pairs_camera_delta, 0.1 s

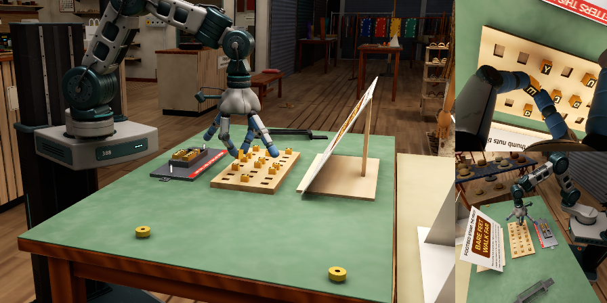R 28 -7 1221, 0 97 26, 72 -18 67, 15, tips 0 -16 157, 120 0 142, 0 18 158, -120 0 142. Base. Camera 400, 0 -96 -27

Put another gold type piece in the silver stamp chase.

position x=-27 y=-11 z=+35 rotation rx=+0.4 ry=-26.1 rz=-6.9 grip=-15 thumb thumb_x=+0 thumb_y=+3 thumb_z=-1 index index_x=+0 index_y=+0 index_z=+0 middle middle_x=+0 middle_y=-4 middle_z=-2 ring ring_x=+0 ring_y=+0 ring_z=+0 | base forward=+0 left=+0 turn_left=+0.0
